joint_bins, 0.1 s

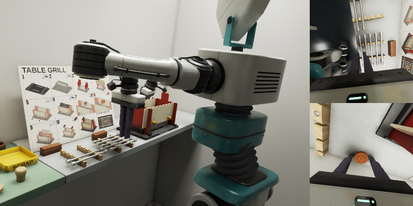R joints 86 5 -100 39 95 -63 4, 685 -59 18, 26 16 -95, -51 86 0, 71. L joints 106 78 -111 137 89 -84 -16, 305 296 62, 0 0 -100, 96 27 0, 14. Torso joints 391. Base. Camera -436 818 397, 73 -65 -21, -64 -76 12

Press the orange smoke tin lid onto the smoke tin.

128 128 128 128 128 128 128 62 128 128 128 128 128 128 128 27 128 128 128 128
